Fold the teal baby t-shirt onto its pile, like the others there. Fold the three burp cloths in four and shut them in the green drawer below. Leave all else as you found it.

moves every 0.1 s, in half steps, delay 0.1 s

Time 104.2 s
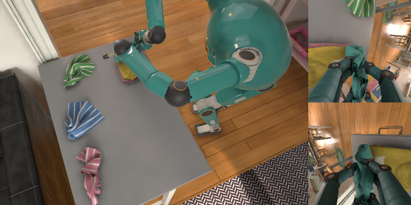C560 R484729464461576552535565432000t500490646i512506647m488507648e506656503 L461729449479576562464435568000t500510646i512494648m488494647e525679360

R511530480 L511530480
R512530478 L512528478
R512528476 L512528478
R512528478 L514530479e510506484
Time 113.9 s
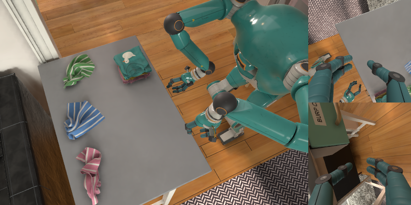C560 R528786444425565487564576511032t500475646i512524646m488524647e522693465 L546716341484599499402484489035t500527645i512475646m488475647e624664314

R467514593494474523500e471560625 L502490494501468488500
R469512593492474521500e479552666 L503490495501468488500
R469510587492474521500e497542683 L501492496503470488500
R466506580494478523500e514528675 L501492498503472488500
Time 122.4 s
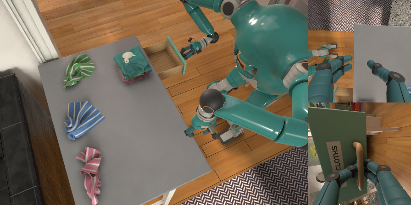C560 R543787497413531461528595513000t500497642i512501644m488501644e550720555 L546712340500600500409500459035t500527645i512475646m488475647e616662317

hold
hold
R510500503
R517500507
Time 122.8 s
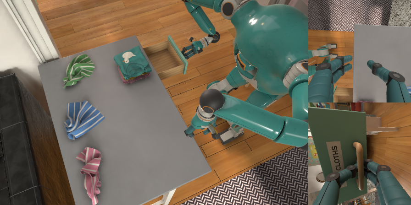C560 R545787498413531461528595513000t500497642i512501644m488501644e551720555 L546712340500600500409500459035t500527645i512475646m488475647e616662317

R523500508
R523500508e514506510
R523500508e519506513
R520500509e520506511
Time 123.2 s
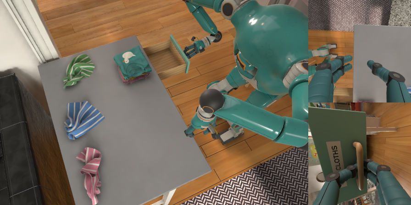C560 R549787499413531461528595513000t500497642i512501644m488501644e554722557 L547712340500600500409500459035t500527645i512475646m488475647e616662317

R520500509e514506508
R521500508
hold
hold
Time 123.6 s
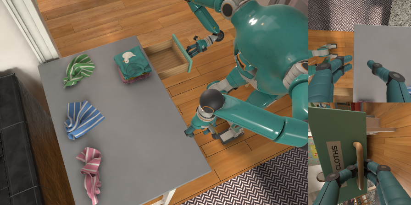C560 R552787501413531461528595513000t500497642i512501644m488501644e556722558 L547712340500600500409500459035t500527645i512475646m488475647e616662317

hold
R511500505
R519500507
R523502508
R522502510m500486493e518506509
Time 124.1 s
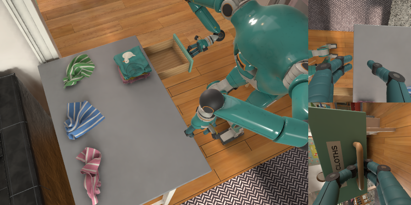C560 R553787501413531461528595513000t500496642i512501644m488501644e557723559 L546712340500600500409500459035t500527645i512475646m488475647e616662317

R528500512e521502514
R533500515501500498500t500518489i500486493e525504515
R539500517t500519489m500485492e525506515
R543500518i500485492m500485491e527506515
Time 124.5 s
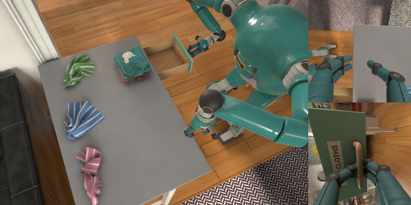C560 R554787502413529461527596512000t500495644i512501645m488501645e559723560 L546713339500600500409500459035t500527645i512475646m488475647e616662317

R542500519
hold
hold
R528500512
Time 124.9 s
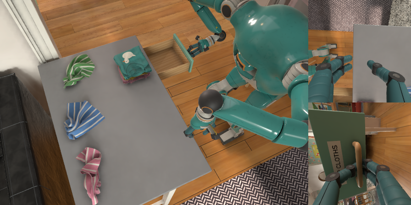C560 R554787502413529461527596512000t500493645i512502646m488501646e560723561 L546713339500600500409500459035t500527645i512475646m488475647e616662317

R515500506
R503500503
R496500499
R496500499t500521487i500484491m500484491
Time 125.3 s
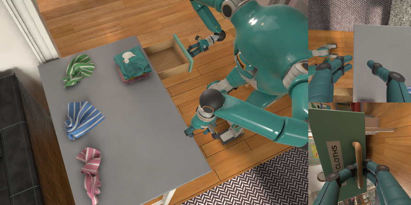C560 R553787501413531461528595513000t500496643i512500645m488500645e560722561 L547712340500600500409500459035t500527645i512475646m488475647e616662317

Rt500520488
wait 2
Rt500508497i500496498m500496498
Rt500496502i500505502m500505502
R502500501t500487502i500514502m500514502
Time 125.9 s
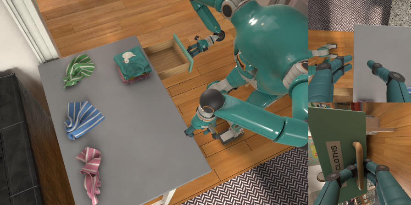C560 R553787501413531461528595513000t500496644i512501645m488501645e560722561 L547712340500600500409500459035t500527645i512475646m488475647e616662317

Rt500479501i500521501m500521501
Rt500482501i500520501m500520501
Rt500489500i500513500
Rt500492501
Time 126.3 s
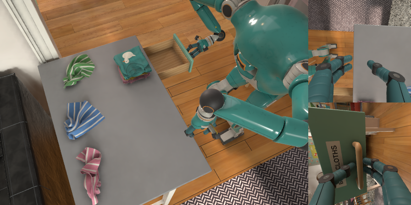C560 R553787501413531461528595513025t500479645i512521647m488521647e560722561 L547712340500600500409500459035t500527645i512475646m488475647e616662317

Rt500492501
hold
Rt500493502
Rt500493502
Rt500493502
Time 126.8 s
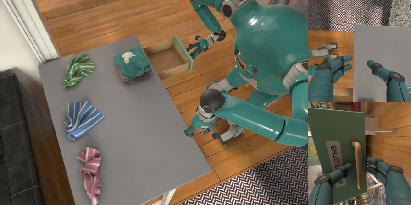C560 R554787501413531461528595513032t500475645i512525646m488525647e560722561 L547712340500600500409500459035t500527645i512475646m488475647e616662317

hold
hold
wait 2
R500498500
R507498504
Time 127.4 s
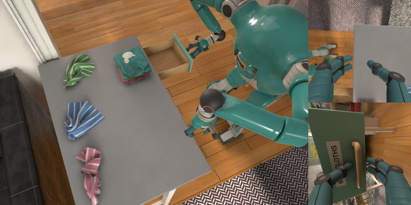C560 R554787502413531461528595513035t500472646i512525646m488525647e560722561 L547712340500600500409500459035t500527645i512475646m488475647e616662317

R518498509
R532498513t500501500
R532500513t500504499
R524500511
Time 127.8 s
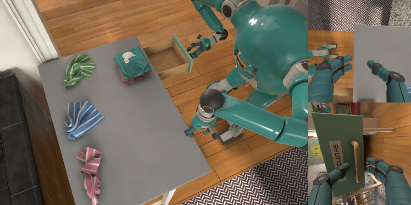C560 R560787504413531461528595513036t500471646i512525646m488525647e563724563 L547712340500600500409500459035t500527645i512475646m488475647e616662317

R513500507t500503499
Rt500502500
R502500501
hold
hold
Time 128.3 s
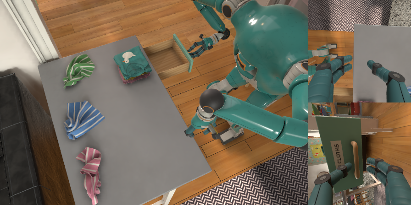C560 R561787505413531461528595513033t500474646i512525646m488525647e564724563 L547712340500600500409500459035t500527645i512475646m488475647e616662317

R492498514
R485494533501500498500
R475488555503500495500
R467482570503500495500
